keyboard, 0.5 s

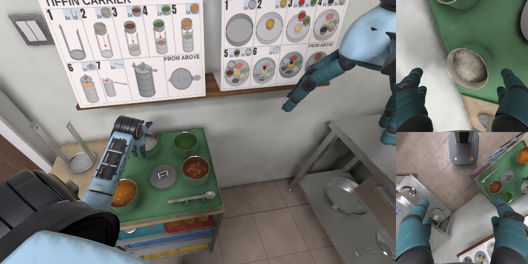R 211 181 211, 0 100 0, -85 0 52, 112, tips 19 -66 131, 19 66 131, -19 66 131, -19 -66 131. L -239 603 522, -8 85 52, -13 51 -85, 112, tips 19 75 126, 19 -75 126, -19 -75 126, -19 75 126. Base. Head 31 47. Camera 1487, 0 73 68, 100 0 0

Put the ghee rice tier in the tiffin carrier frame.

L> a2 f42 w13 k12 l2
